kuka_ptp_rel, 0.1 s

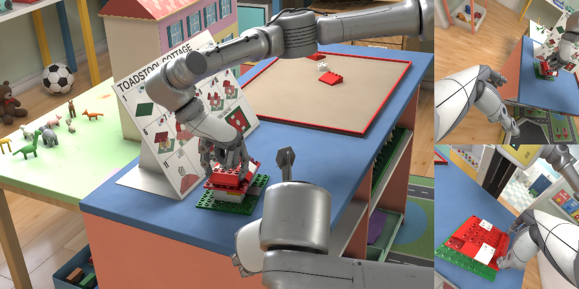R joints 81 26 -63 57 116 -105 -103, 671 -65 85, 0 -2 -100, -90 43 -1, 38, tips 12 13 134, 17 86 135, 7 48 68, -11 46 60. L joints 51 69 -41 75 -62 80 -157, 603 299 176, -53 -63 -57, -83 25 50, 104, tips 9 10 133, 25 -112 135, 6 -113 135, -11 -113 131. Torso joints 598. Base. Camera 719 974 716, -3 -88 -48, -100 7 -7

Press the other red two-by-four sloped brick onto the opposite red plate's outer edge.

R: GRIP(22.9)
